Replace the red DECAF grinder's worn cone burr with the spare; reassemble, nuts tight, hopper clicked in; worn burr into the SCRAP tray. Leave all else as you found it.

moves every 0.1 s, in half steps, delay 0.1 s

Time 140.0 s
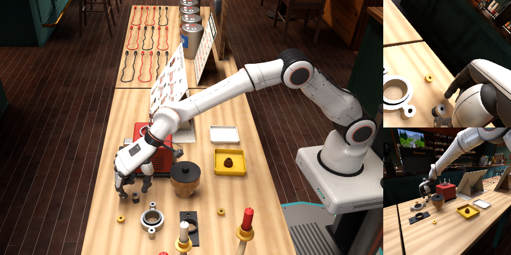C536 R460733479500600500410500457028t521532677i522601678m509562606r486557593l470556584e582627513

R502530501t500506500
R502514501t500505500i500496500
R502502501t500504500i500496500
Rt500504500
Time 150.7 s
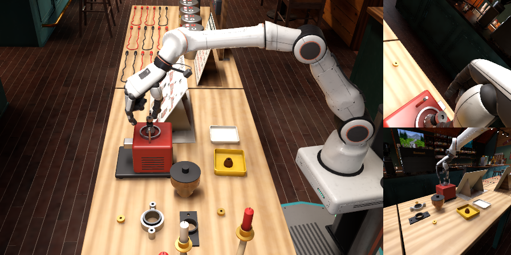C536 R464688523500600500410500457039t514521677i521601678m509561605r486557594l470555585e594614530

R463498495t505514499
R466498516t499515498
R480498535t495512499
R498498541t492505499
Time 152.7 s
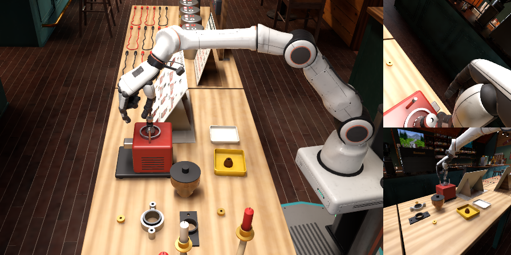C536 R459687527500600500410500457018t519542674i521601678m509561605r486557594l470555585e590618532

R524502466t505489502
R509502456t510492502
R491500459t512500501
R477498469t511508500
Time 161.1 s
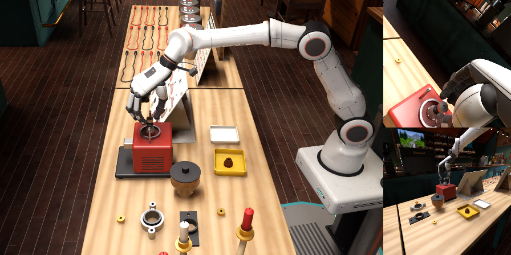C536 R468688527500600500410500457031t522539676i533590677m509592677r486557593l470555584e598612531

Rt500501500i500501500m500500501r500500501l500500501
Rt500502500i500499500m500499500r500501500l501500500
Rt499496501i501505501m500503501r500500502l501500502
Rt499498501m500501500
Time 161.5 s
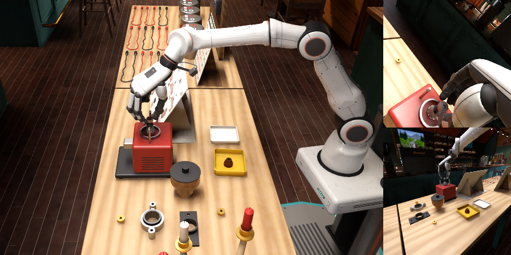C536 R469688527500600500410500457026t522543676i533590677m509591678r486557593l470555584e598612531

Rt500502501i500497501m500496501
Rt500504501i500496501m500496501
Rt500505500i500495500m500495500
Rt500501500i500494500m500494500
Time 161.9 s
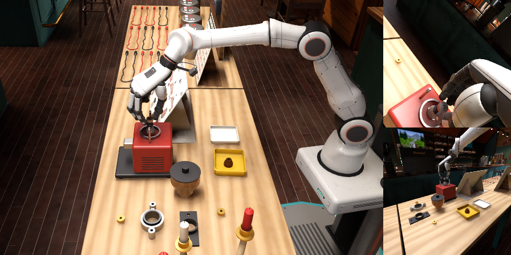C536 R468688527500600500410500457023t522544677i533588679m509588678r486557594l470556585e598612531

Ri500494500
Ri500494500m500495500
Rm500494500
Ri500499499
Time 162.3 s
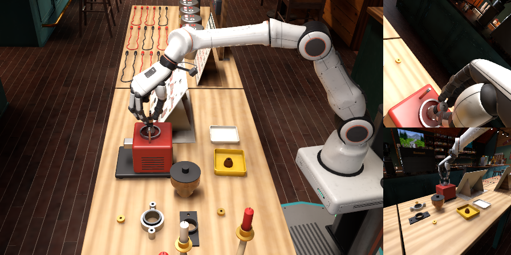C536 R468688527500600500410500457018t521543677i534582679m509582678r486557594l470556585e598612531

Rt500508498i499495498m500497498l500500499
Rt502521494i498489496m499493495r500501496l500500497
Rt502527492i497486496m499491494r500500496l501500496
Rt502525492r500500496
R500498500t502527491i497485495m500490496r499500496l501501496
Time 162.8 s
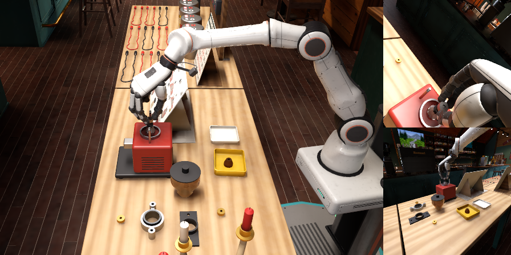C536 R469688527500600500410500457013t522546677i534581678m508579677r486557591l470556582e598612531

R500498500t503530489i497483493m500488494r499500496
Rt503533488i497482493m500487494r500500496l500501497
Rt503533487i496483493r500501496l500501497
Rm499488494r500501496l500501497
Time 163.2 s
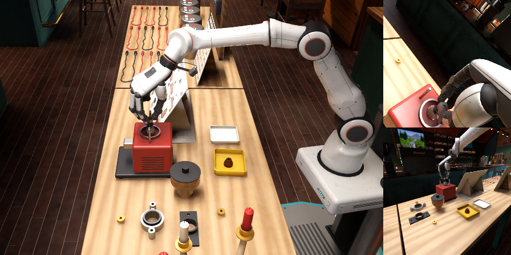C536 R468688527500600500410500457012t522546677i535580678m509579677r486557586l470557578e598612531

Rr500501496l500501497
hold
Rr500501497l500501497
hold
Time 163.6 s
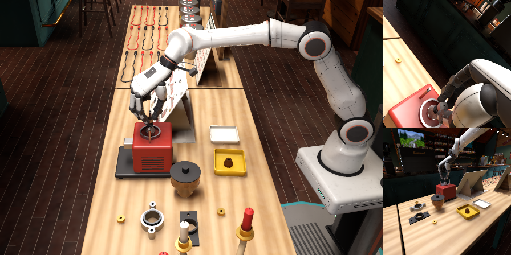C536 R469688527500600500410500457012t521546676i534580678m509579677r486558582l469558575e598612531

R500498500500512500500r499502498l500501498
R500498500500534500500
R500498500500550500500
R500496500502552501500
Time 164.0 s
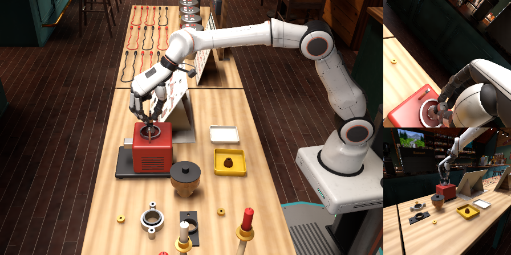C536 R468688527501600499405500468012t520546676i534580678m509579677r486560579l469559572e600610530

R500496500502552501500
R500496500502552501500t509533488r500502500
R502498501502554501500
R500498500503554499500
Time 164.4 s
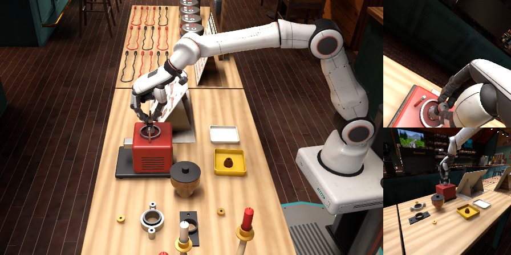C536 R469688527501600499400501507012t517547676i534579678m509580677r486560579l469559572e604607526

R500496500503554499500
R500496500503556499500t512533488m499485493
R500496500503548499500
R502496501503526499500
